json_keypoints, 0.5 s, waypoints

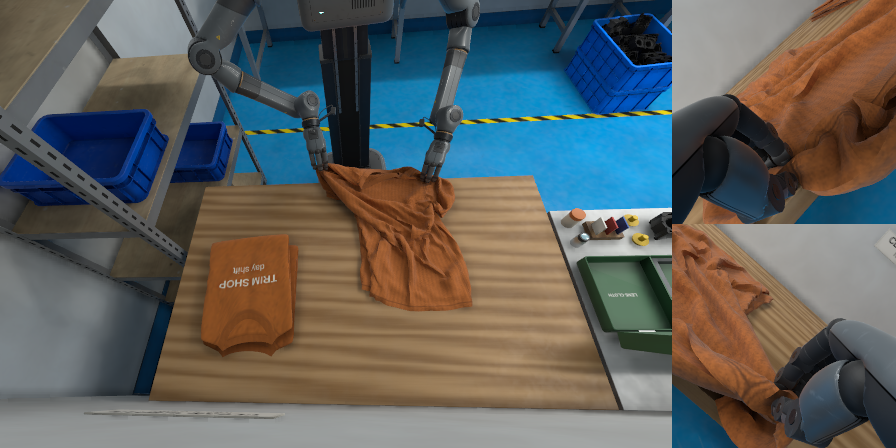R 376 -131 77, 31 3 -95, 95 7 31, 0, tips 17 45 120, 25 59 125, 6 59 125, -13 52 121. L 435 246 17, 26 -15 -95, -87 40 -30, 0, tips 18 -46 120, 25 -60 125, 6 -59 125, -13 -53 122. Base. Camera 1117 -70 957, -48 -3 -87, 8 99 -8
{"right": {"points": [338.5, -135.1, 190.9, 366.3, -132.1, 73.8, 385.2, -130.7, 80.0], "thumb": [16.7, 45.4, 120.0], "index": [24.6, 59.0, 124.8], "middle": [5.6, 58.9, 124.7], "ring": [-13.0, 52.1, 120.8]}, "left": {"points": [404.0, 263.6, 131.8, 426.5, 250.2, 14.3, 443.9, 242.1, 20.2], "thumb": [18.4, -45.8, 119.8], "index": [24.7, -60.3, 125.1], "middle": [5.6, -59.3, 124.7], "ring": [-13.1, -53.0, 121.6]}, "base": [0.0, 0.0, 0.000]}

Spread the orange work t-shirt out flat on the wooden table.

{"right": {"points": [350.2, -136.9, 208.3, 377.1, -134.8, 90.9, 396.1, -133.6, 97.0], "thumb": [22.3, 73.7, 103.6], "index": [22.6, 34.8, 113.5], "middle": [5.6, 45.8, 118.4], "ring": [-13.1, 52.0, 120.8]}, "left": {"points": [405.7, 265.6, 155.1, 429.7, 253.3, 37.8, 447.3, 245.9, 43.9], "thumb": [22.4, -73.6, 103.4], "index": [22.7, -34.4, 112.9], "middle": [5.6, -46.4, 118.5], "ring": [-13.3, -52.4, 121.4]}}
